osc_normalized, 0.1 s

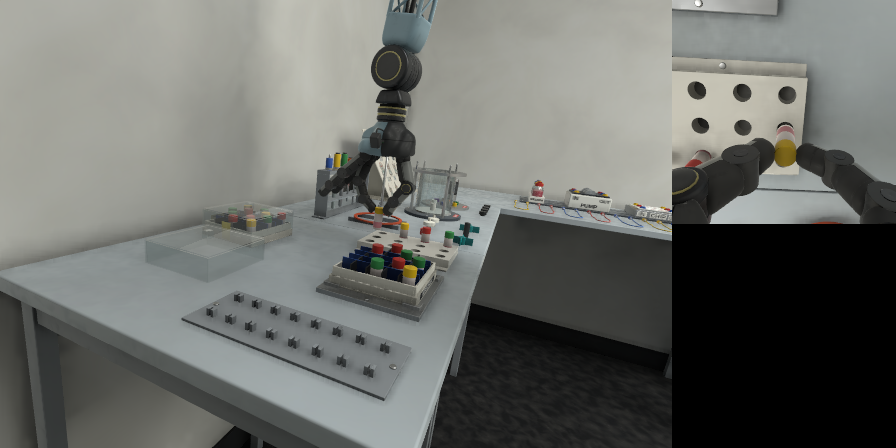R 609 -158 95, 0 0 -100, 100 1 0, 16, tips 0 -19 176, 30 127 155, 0 19 176, -30 127 155. Camera 352 608 235, 41 -88 -23, -89 -44 9

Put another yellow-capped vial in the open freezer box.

[-0.044, 0.137, 0.031, 0.000, 0.000, 0.000, 0.99, 0.000, 0.000, 0.000, 0.000, 0.000, 0.000, 0.000, 0.000, 0.000, 0.000, 0.000, 0.000]
